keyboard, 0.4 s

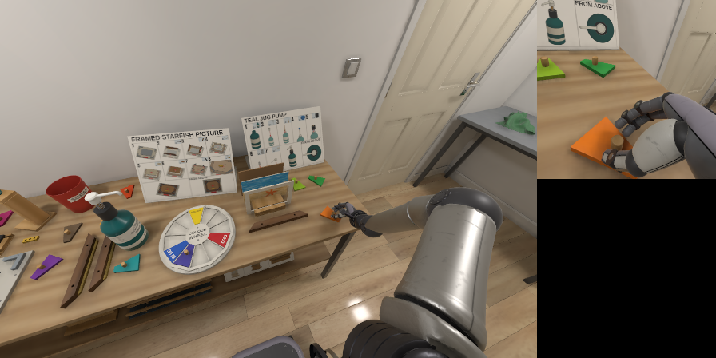R 278 671 464, -54 79 31, 50 0 87, 26, tips 12 20 105, 20 59 106, 5 59 105, -8 34 55. Base. Camera 700, 0 71 70, 100 0 0

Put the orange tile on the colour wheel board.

> f2 x2 thumb 0 4 0 index 0 -3 0 middle 0 -3 0
